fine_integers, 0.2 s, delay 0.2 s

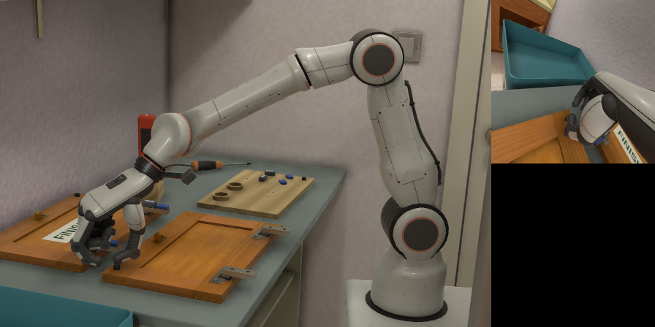R 662 152 830, 7 4 -100, 84 53 8, 7, tips 24 46 155, 25 87 157, 8 62 105, -14 57 94, -30 55 85. Camera 274 1383 1391, 10 -96 -26, -99 -11 3
66233,15184,83037,14983,27133,998,733,2394,4589,15481,2521,8744,15700,849,6161,10484,-1418,5661,9397,-3034,5537,8451

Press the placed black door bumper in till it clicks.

66315,15220,82302,14902,27029,1411,726,2402,4548,15476,2515,8692,15681,835,6190,10528,-1427,5665,9391,-2996,5539,8435
